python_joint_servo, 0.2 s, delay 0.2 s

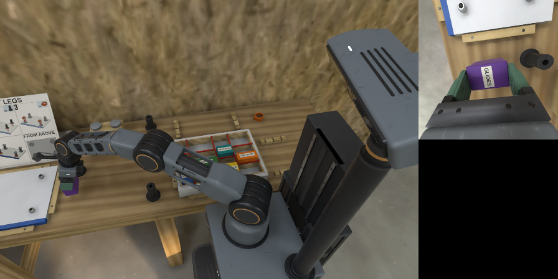R joints 30 62 48 15 52 -41, 670 -306 114, 38 2 -92, 6 -100 0, 70. Torso joints 491. Base. Camera 257 387 957, -13 -67 -73, -98 20 -1
arm.servo_j([0.523, 1.081, 0.843, 0.270, 0.903, -0.713])
arm.gripper.move(0.070)
torso.move(0.491)
base.move(0.000, 0.000, 0.000)

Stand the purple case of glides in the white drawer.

arm.servo_j([0.609, 0.825, 1.187, 0.319, 0.837, -0.836])
arm.gripper.move(0.062)
